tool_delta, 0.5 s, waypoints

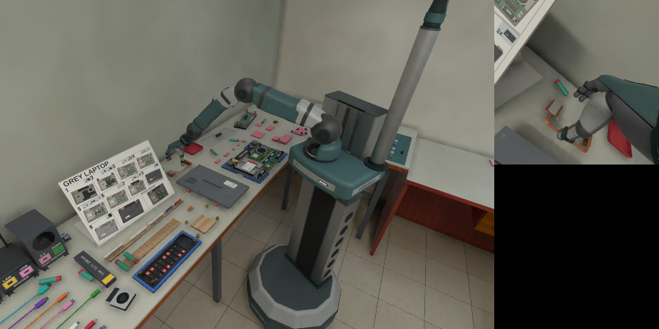R -329 850 1188, -4 100 -7, -87 0 50, 73, tips 15 3 124, 24 91 125, 6 91 125. Base. Camera 1737, 3 58 81, 100 -5 0

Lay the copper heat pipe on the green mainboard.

R515503556500501498501t500500500i500500500m500500500 B500500500
